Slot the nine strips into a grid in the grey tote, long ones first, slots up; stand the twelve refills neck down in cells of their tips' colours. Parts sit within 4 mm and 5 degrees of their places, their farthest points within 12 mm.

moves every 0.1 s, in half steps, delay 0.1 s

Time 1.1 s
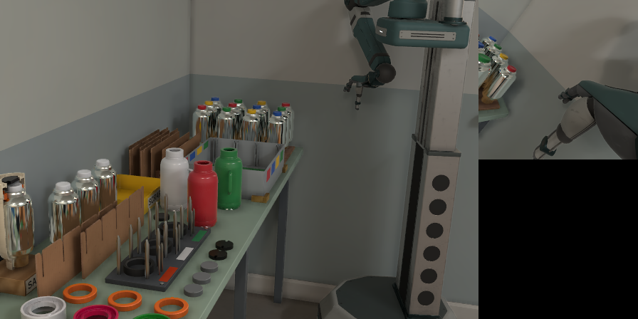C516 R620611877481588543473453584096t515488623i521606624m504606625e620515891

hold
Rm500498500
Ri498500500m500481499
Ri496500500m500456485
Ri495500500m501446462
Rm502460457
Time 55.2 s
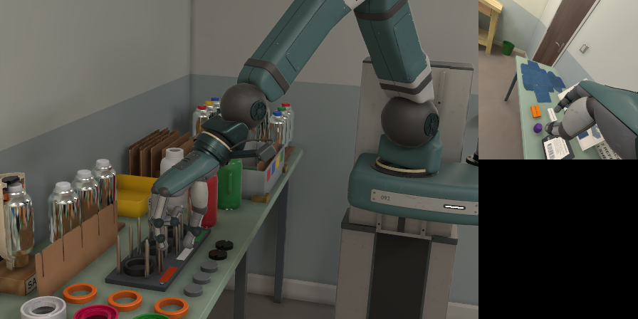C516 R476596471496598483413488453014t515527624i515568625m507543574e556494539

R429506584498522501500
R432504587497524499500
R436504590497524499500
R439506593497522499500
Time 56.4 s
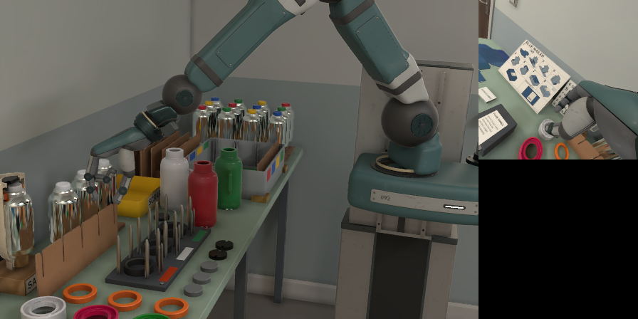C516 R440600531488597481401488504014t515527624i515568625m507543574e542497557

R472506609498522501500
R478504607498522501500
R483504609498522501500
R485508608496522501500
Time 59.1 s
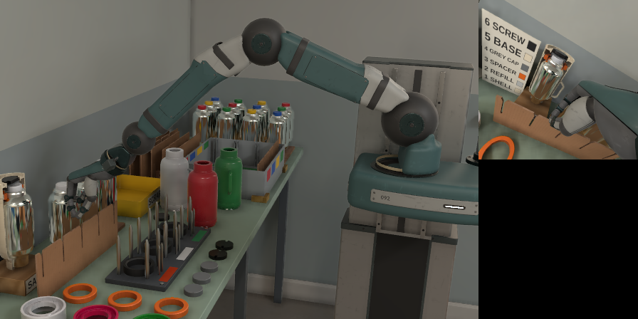C516 R408637591482597483410490542000t516542621i517552622m506543571e513537579

R490542508
R497534503i499505501m500500501
R501528502
R500516500
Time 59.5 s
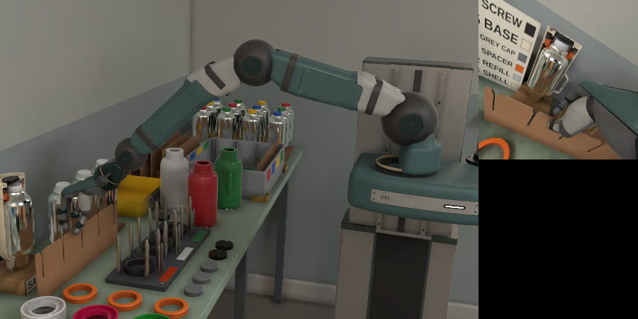C516 R406646593482597483410490543006t515532624i515562625m506543574e510544580

hold
hold
hold
Rt500505500i501496500
hold
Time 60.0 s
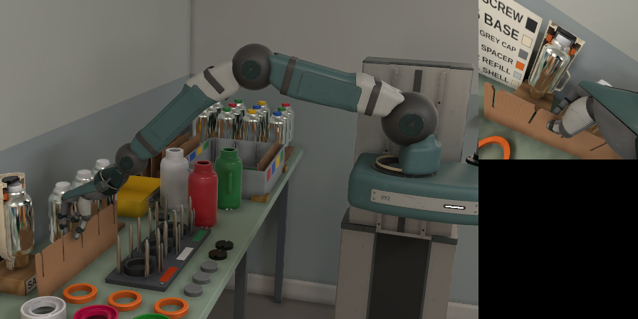C516 R406647593481597484410490543006t515532624i515562625m506543574e510544580

Rt500505500i500496500
Rt500504500i500496500
Rt500504500i500496500
Rt500504500i501496500
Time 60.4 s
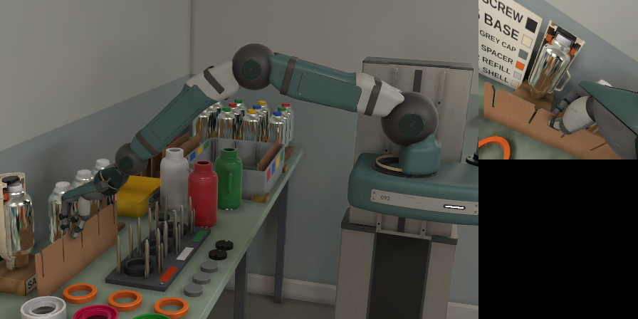C516 R406647593481597484410490543000t515538624i516557625m506543574e510544580

hold
Rt501511496i502489496m500500499
Rt502522490i504477489m500500497
Rt504531483i506470482
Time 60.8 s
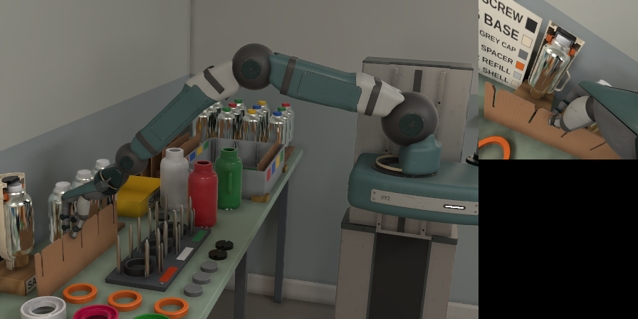C516 R406647593481597484410490543000t516540624i517554625m506543574e510544580

R500498500t504530484i506471483m500500497
R503486501t504530484i506470483m500500497
R504474500m500500497
R512460498m500500497
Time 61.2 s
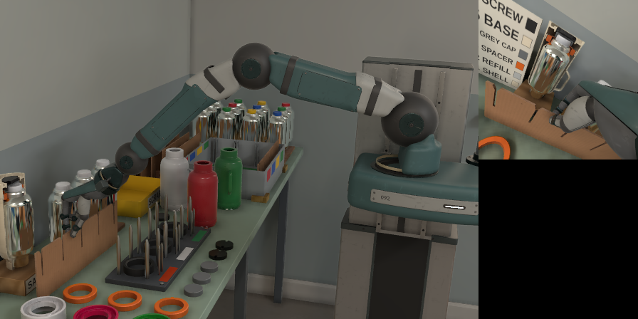C516 R406645593481597484410490543000t515542623i516554625m506544569e511542580

R519448495
R518426496m500500497
R512408498500500500500
R507398497t505529485m500500497
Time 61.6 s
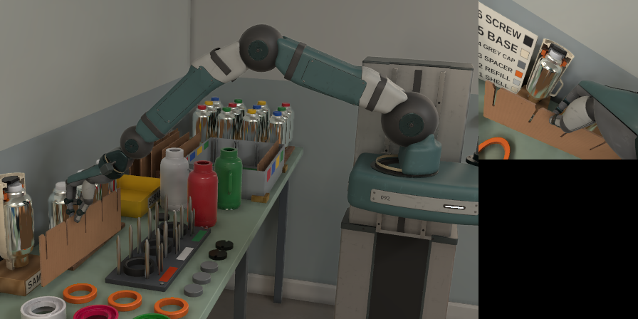C516 R410632592481597484410490543000t515542623i517554625m506544566e516529579

R506396498
R506394498
R509396496m500501498
R511406496
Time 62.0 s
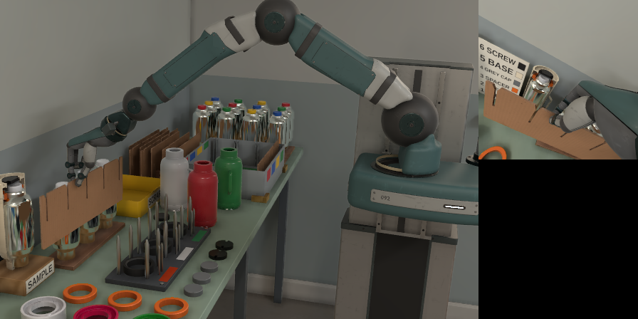C516 R411609592481597484410490543000t515542623i517554625m506544564e524515577

R512420498
R510442498
R506462498
R501482497
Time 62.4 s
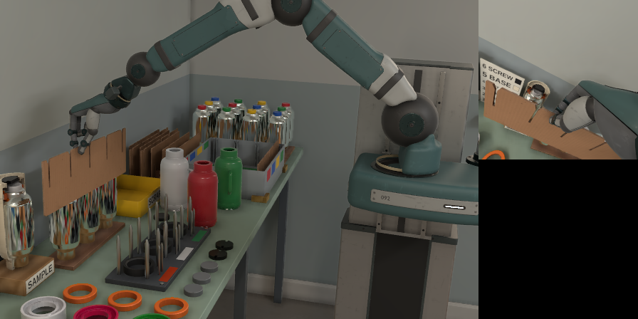C516 R414593591481597483410490543000t515542623i517554625m506545563e530509576

R500494500
R500500500
hold
R501500497
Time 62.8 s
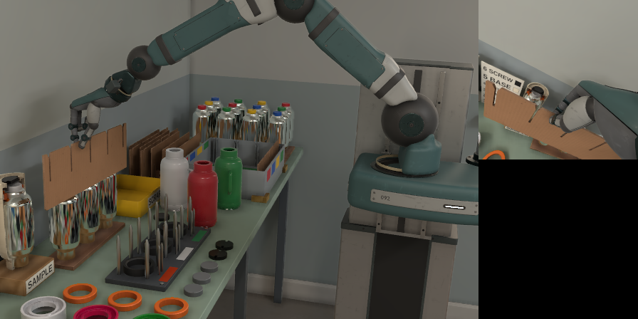C516 R414592591481597483410490543000t515542623i517554625m506545563e530508576

R501500487500498500500
R501498470500496500500
R502498448500492500500
R506500430500488500500
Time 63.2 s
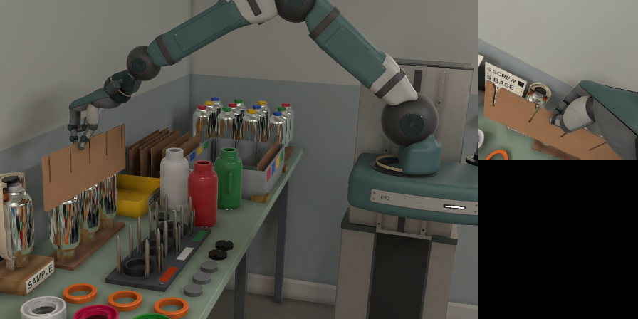C516 R414592586481597483409490541000t515542623i517554625m506545563e530507574

R509500411500486500500
R511496398500484500500
R515498392500482500500
R519498392500482500500
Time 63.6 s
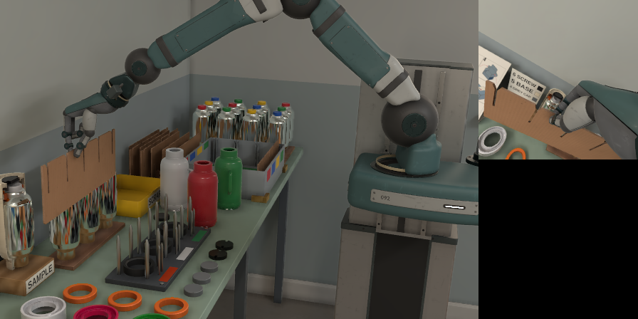C516 R416591567483597481405490530000t515542623i517554625m506545563e532505567

R524498393500482500500
R528498393500482500500
R531498394500482500500
R533498396500482500500
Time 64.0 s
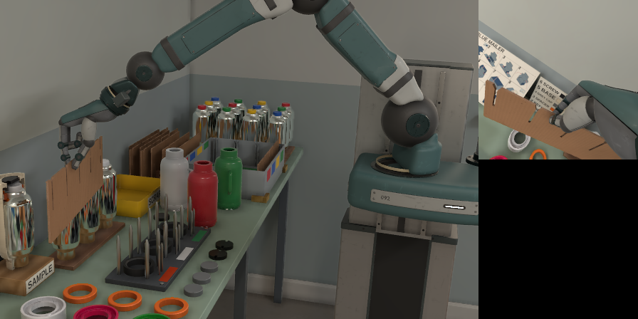C516 R422591544486597479402489517000t515542623i517554625m506545563e536502559

R538498396499482498500
R542498397497482499500
R545500398498482501500
R547498399500482500500t506529485
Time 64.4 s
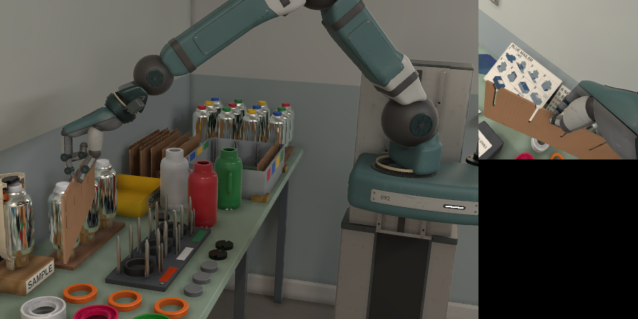C516 R430591522489597478401489504000t515542623i517554625m506545563e540500552

R553498403499482498500
R556498404500482500500
R559498407500482500500
R562498408500482500500
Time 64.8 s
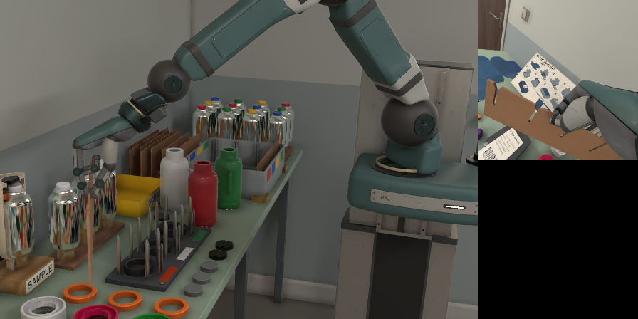C516 R442591501492597476401489490000t516542624i517554625m506545562e545497547

R567498411500482500500
R570498414500482500500
R573498415500480500500
R576498418500480500500
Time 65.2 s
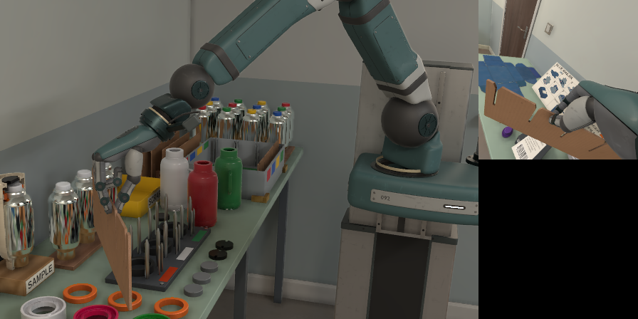C516 R456590483495597475404489476000t516542624i517554625m506545562e551495542

R579498421499482498500
R581498425499482498500
R584498428500480500500
R587498431500480500500
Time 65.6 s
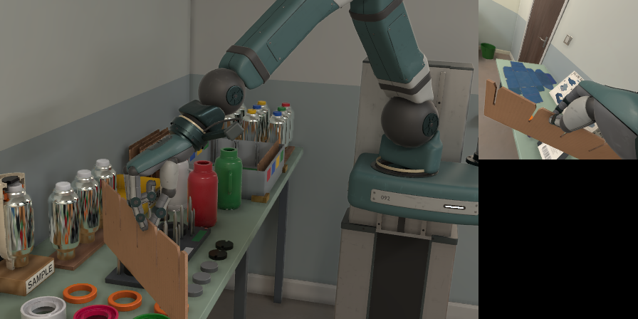C516 R474590467499597475408489462000t516542624i517554625m506545562e558493538

R591500434500480500500
R592498438500480500500
R594498443499480498500
R597498446499480498500
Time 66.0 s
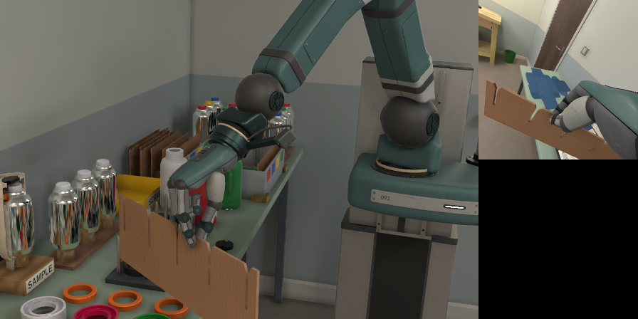C516 R493590453503597475415489448000t516542624i517554625m506545562e564491536

R599498450499480498500
R600498454500480500500
R603498457500478500500
R606498463500478500500
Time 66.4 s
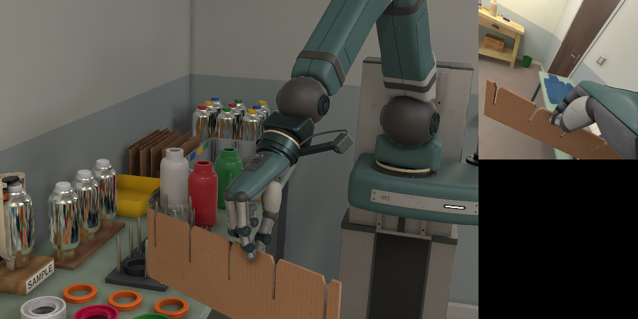C516 R514589443507597476424489436000t516542624i517554625m506545562e571489535

R607498466499480498500
R609498472499480498500
R609498476500478500500
R610498480500478500500
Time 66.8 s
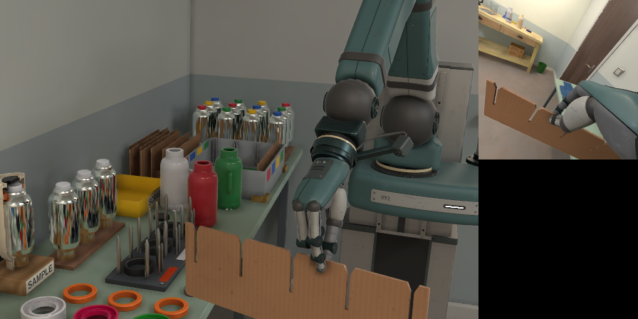C516 R537589437511597477435489424000t516542624i517554625m506545562e578488536

R610498485499478498500
R607500490499478498500
R599498495499480498500
R585498498499484498500
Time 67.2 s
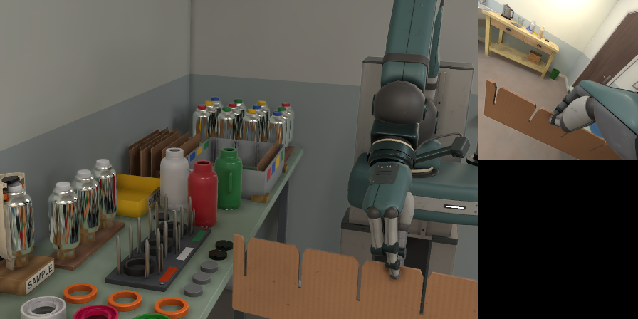C516 R560589435514597479449489415000t516542624i517554625m506545562e584486538

R562500500499488498500
R540500500500492500500
R523498500
R511498500502498499500
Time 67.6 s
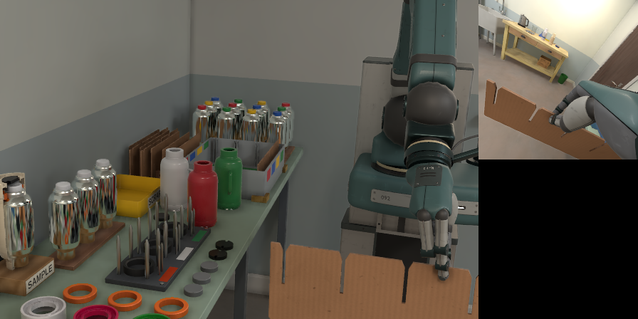C516 R571589435516597480456489411000t516542624i517554625m506545562e586486539

R502500499
hold
hold
hold
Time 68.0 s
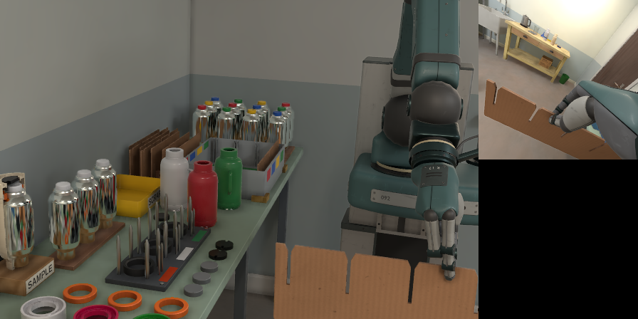C516 R572589435516597481456490411000t516542624i517554625m506545562e586486539

B499500500
B495500500
B489500500
B483500500
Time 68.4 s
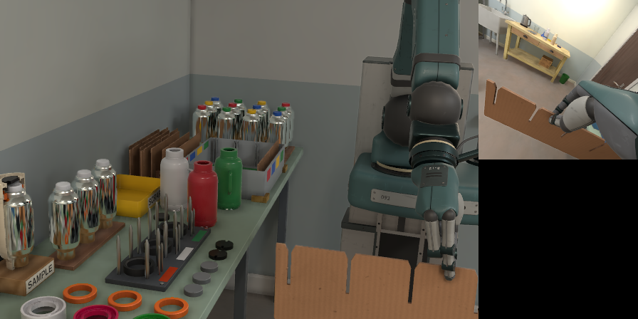C516 R573589437516597481456490411000t516542624i517554625m506545562e587486541

B478500499
B472500499
B466500499
B461500500
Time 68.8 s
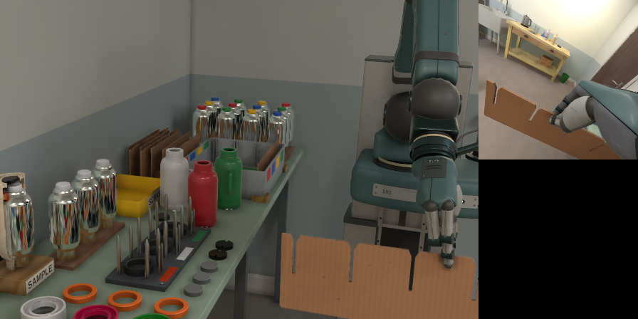C516 R576589448516597481456490411000t516542624i517554625m506545562e590486553

B457500500
B453500500
B448500499
B444500499
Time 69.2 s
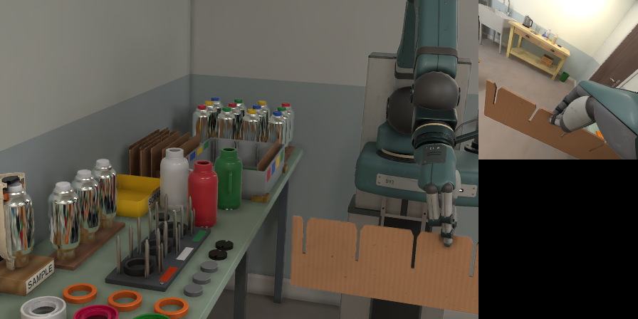C516 R582589468516597481456490411000t516542624i517554625m506545562e597486572

B441500499
B437500499
B434500499
B432500499
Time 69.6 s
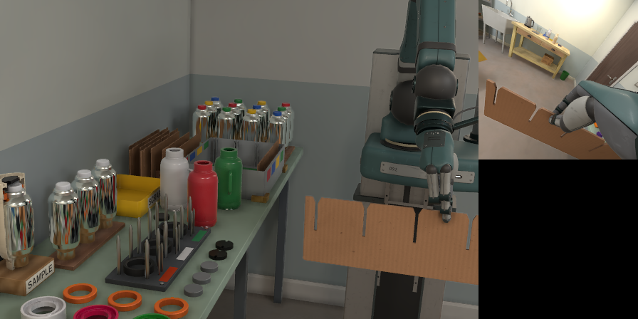C516 R590589494516597481456490411000t516542624i517554625m506545562e605486598

B431500499
R500500500 B429500499
B428500499
B427500499
